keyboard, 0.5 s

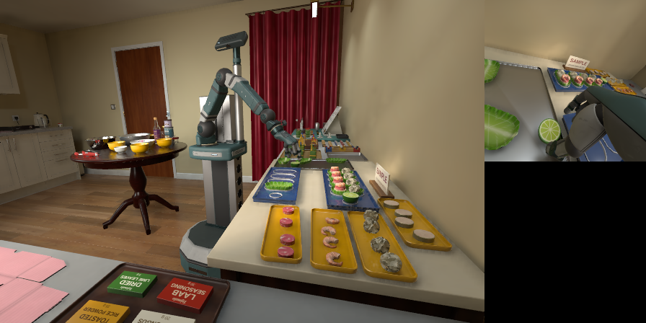R 241 253 1131, 23 96 13, 49 0 -87, 41, tips 15 9 124, 15 85 126, 6 44 74. Base. Camera 314, -1 23 97, 100 4 0

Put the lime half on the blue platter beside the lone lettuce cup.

> d3 f4 w7 q1 x1
